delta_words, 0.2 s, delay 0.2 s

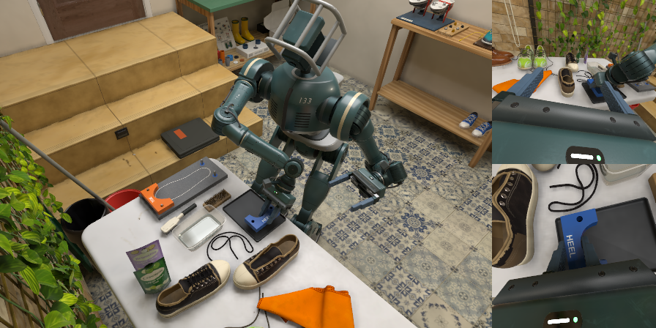R 62 973 714, -45 80 -40, -66 0 75, 30. L 302 821 687, -91 7 -41, -40 10 91, 110. Base. Camera 1759, -1 70 71, 100 1 0

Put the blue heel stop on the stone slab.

R left 31 up 53 away 35 ccw 12 close 30 L right 0 B500500500
